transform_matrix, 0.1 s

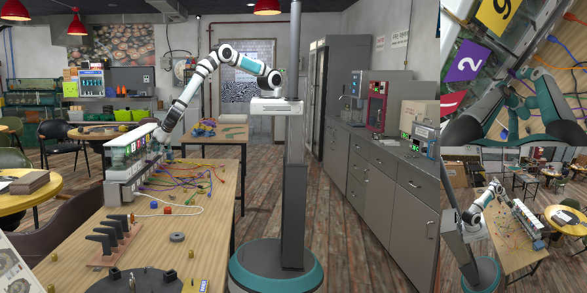R 673 332 1022, 56 -19 -81, -76 27 -59, 39, tips 0 28 100, 20 -7 147, 16 22 108, -16 22 108, -20 -6 147. Base. Camera 106 2040 1418, 12 -97 -21, -99 -12 -1
matrix: -0.328 -0.765 0.555 0.673 -0.945 0.270 -0.186 0.332 -0.008 -0.585 -0.811 1.022; gripper: 0.039; thumb: 0.000 0.028 0.100; index: 0.020 -0.007 0.147; middle: 0.016 0.022 0.108; ring: -0.016 0.022 0.108; little: -0.020 -0.006 0.147
base: 0.000 0.000 0.000

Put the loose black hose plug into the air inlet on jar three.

matrix: -0.479 -0.715 0.509 0.663 -0.878 0.393 -0.274 0.331 -0.004 -0.578 -0.816 1.029; index: 0.019 -0.007 0.147; middle: 0.015 0.022 0.109; little: -0.019 -0.006 0.146
